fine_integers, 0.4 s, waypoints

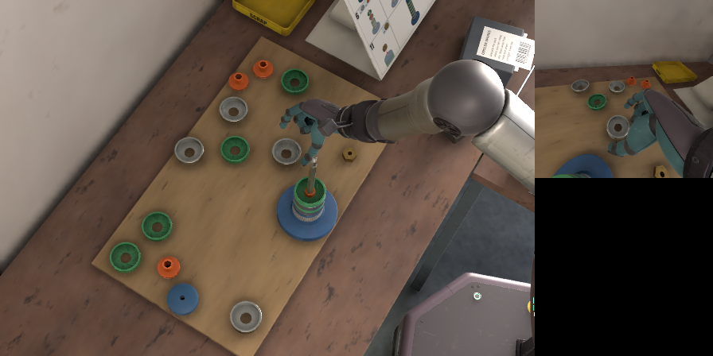R 592 -214 86, 39 31 -87, 61 -79 -1, 51, tips 15 2 125, 15 92 125, 7 44 74, -10 40 66, -22 39 59. Camera 515 514 1500, 7 -41 -91, -98 -20 1
59186,-21413,8611,-27226,-9330,-7275,5111,1533,152,12452,1507,9162,12533,660,4364,7435,-983,3989,6581,-2162,3933,5926

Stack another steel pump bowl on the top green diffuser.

60669,-22013,5657,-27084,-9660,-7307,5130,1545,180,12455,1512,9204,12515,661,4368,7396,-985,3994,6605,-2116,3915,5929
